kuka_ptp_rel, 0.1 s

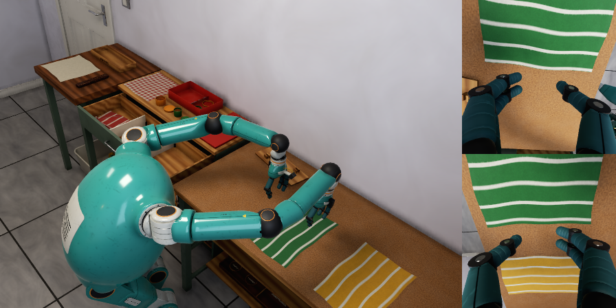R joints 116 57 -68 55 94 -101 3, 655 -269 938, -2 4 -100, 93 37 0, 55, tips 0 -37 146, 12 35 147, -12 35 147. L joints 129 24 -77 57 101 -91 84, 579 -77 935, 3 -6 -100, -92 -40 0, 55, tips 0 37 145, 12 -35 147, -12 -35 147. Torso joints 369. Base. Camera -109 -1147 2082, 32 72 -61, 93 -37 5

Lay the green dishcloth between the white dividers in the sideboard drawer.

R: PTP_REL {A1 -1.14, A2 0.25, A3 0.12, A4 1.25, A5 -0.33, A6 1.07, A7 0.85}
L: PTP_REL {A1 -0.64, A2 -0.89, A3 -0.31, A4 -0.81, A5 -0.56, A6 0.37, A7 -0.47}
L: GRIP(55.6)
